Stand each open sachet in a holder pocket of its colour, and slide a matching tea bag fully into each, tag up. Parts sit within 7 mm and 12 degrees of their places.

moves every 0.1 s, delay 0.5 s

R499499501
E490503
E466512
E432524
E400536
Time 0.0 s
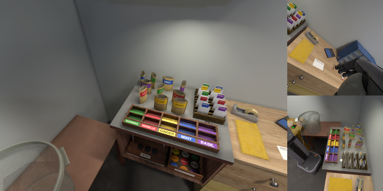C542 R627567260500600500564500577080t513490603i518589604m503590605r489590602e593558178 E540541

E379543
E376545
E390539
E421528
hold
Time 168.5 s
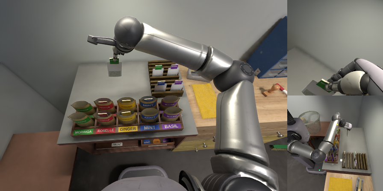C557 R468587344464593499500501600000t513535606i515546606m506536555r492534550e555567305 E496557

R471502472
R484502484500500501500
R493501493
hold
hold
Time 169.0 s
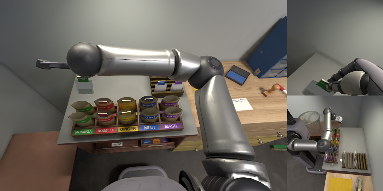C557 R444587322457590498499502600000t513535606i515546606m505537554r492535548e536565307 E496557

hold
hold
hold
R501500500
hold
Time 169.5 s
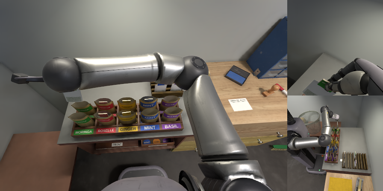C557 R436588314456590498499502600000t513535606i515546606m505537554r492536548e528565306 E496557

hold
R500500499
hold
hold
R500501498499505502500
R501503497497508503500
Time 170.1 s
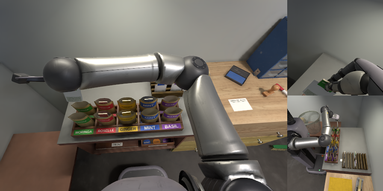C557 R436588315456590497499502600000t513535606i515546606m505537554r492536548e528565306 E496557

R502507496497508503500
R504511497
R506513499500502500500
R507512500500500498500
R504511500501500495500e499503500
R500511499501500493500e492502499
R493516499501500490500e481501497
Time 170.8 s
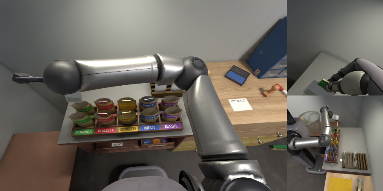C557 R436589314454589498506505600000t513535606i515546606m505537554r492536548e528566306 E496557

R488521500501501488500e476500496
R485530500501501486500e469502494
R484536500501502486500e468506493
R486540499501502488500e472510493
R489539500501502491500e479511494
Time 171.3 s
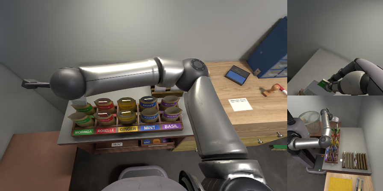C557 R438594314457590499508504600000t513535606i515546606m505537554r492536548e528567307 E496557

R494532500e486511496
R498522500e495508499
R500511499e499505500
Re500502500
R500501499
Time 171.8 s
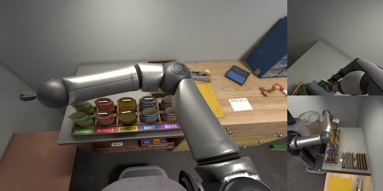C557 R434607314475597501510502599000t513535606i515546606m505537554r492536548e517569304 E496557

hold
hold
Rt500511497i500489497
R500497500t500502498i499496498m500499503r500499503
R500488499t499494499i498505499m500500505r500499505
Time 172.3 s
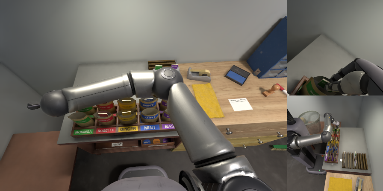C557 R432617314479598502511501599000t513535606i515546606m505537554r492536548e514572303 E496557

R500478499t500491498i499509499m500500505
R500472499t500491498i499510499m500500505r500499505e501490500
R500473500t500494499i499507499m500499503
R500482500i499502500m500500503
R500491500
